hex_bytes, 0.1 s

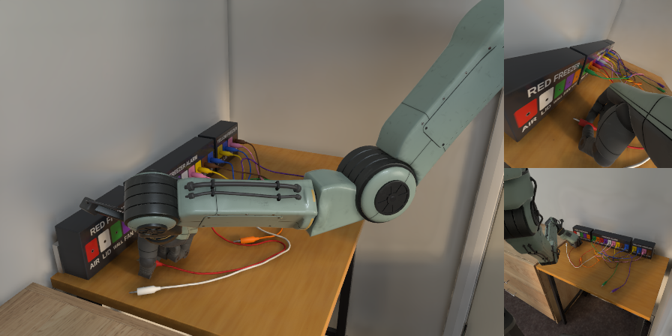R -181 497 650, -27 96 8, 27 -1 96, 0, tips 22 43 127, 25 66 130, 8 52 81, -13 49 72. Camera 494, 0 41 91, 100 0 0

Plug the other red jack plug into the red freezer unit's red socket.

80F8027CA81C7F9809FFA800800800800800800800800800800800800
